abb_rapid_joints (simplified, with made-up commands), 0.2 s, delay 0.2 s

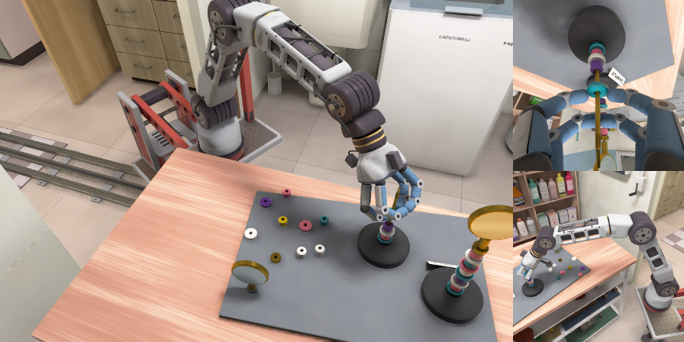R joints 4 24 77 0 41 -91, 1059 -51 993, 63 -4 -78, 6 100 0, 22, tips 18 -20 131, 18 19 132, -18 6 127, -18 -6 126. Torso joints 166. Base. Camera 1261 -529 1607, -57 41 -71, 64 76 -7
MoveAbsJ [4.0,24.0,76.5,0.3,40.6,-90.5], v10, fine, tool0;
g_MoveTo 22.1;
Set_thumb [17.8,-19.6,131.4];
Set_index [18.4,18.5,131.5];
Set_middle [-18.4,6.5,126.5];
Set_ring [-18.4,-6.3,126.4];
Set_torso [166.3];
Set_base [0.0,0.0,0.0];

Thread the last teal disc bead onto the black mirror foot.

MoveAbsJ [4.0,24.4,80.3,0.3,36.5,-90.5], v80, fine, tool0;
g_MoveTo 24.8;
Set_thumb [17.7,-21.6,131.6];
Set_index [18.4,19.5,131.6];
Set_middle [-18.4,7.5,126.6];
Set_ring [-18.4,-7.3,126.5];
Set_base [-0.1,-0.1,0.0];
